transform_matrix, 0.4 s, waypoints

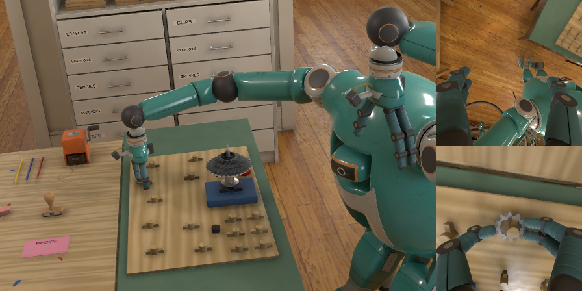R 548 -531 18, 0 1 -100, -14 -99 -1, 41, tips 0 -29 129, 12 29 130, -12 29 130. L 302 320 470, 0 0 -100, 0 -100 0, 126, tips 0 75 145, 12 -74 147, -12 -74 147. Base. Camera 1024 1226 1092, -34 -81 -47, -90 42 -7
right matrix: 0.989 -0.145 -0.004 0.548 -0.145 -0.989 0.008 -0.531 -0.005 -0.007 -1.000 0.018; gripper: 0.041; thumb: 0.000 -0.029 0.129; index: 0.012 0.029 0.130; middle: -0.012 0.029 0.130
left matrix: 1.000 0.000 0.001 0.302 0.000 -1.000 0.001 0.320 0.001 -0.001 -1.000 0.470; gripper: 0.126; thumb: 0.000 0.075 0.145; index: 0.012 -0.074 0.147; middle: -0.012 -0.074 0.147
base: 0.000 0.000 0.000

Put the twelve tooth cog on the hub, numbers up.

right matrix: 0.989 -0.145 -0.005 0.548 -0.145 -0.989 0.007 -0.531 -0.006 -0.006 -1.000 0.020; gripper: 0.026; thumb: 0.000 -0.023 0.128; index: 0.012 0.026 0.130; middle: -0.012 0.025 0.129
left matrix: 1.000 0.000 0.000 0.302 0.000 -1.000 0.000 0.320 0.000 0.000 -1.000 0.470
